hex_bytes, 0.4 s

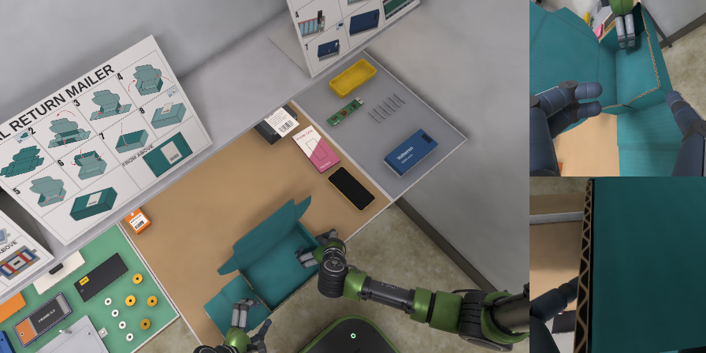R 89 1233 318, -42 82 38, -73 -5 -68, 47, tips 0 -32 130, 12 32 131, -12 31 131. L -61 1125 121, 40 42 82, 34 76 -55, 73, tips 0 66 146, 12 -24 130, -12 -24 130. Base. Camera 2052, -4 91 41, 100 4 0

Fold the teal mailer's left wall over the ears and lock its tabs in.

8708078948597DE7F1A1E8008008008008008008008008007CB83D6EE740704B0D98480073C7FB800800800800800800800800800
